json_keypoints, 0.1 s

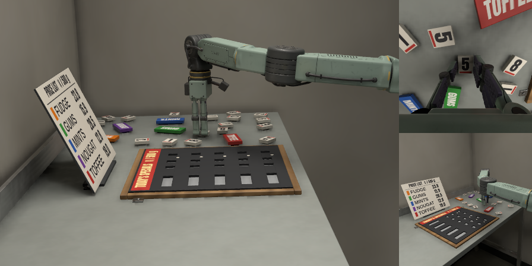R 786 -351 31, 0 0 -100, 27 96 0, 35. Base. Camera 860 1618 485, -3 -97 -23, -100 4 -4
{"arm": {"points": [786.3, -350.9, 150.9, 779.1, -377.4, 30.9, 793.8, -324.0, 30.9]}, "base": [0.0, 0.0, 0.000]}

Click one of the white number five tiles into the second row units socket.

{"arm": {"points": [786.6, -350.7, 150.0, 781.0, -371.4, 30.0, 792.4, -330.1, 30.1]}}
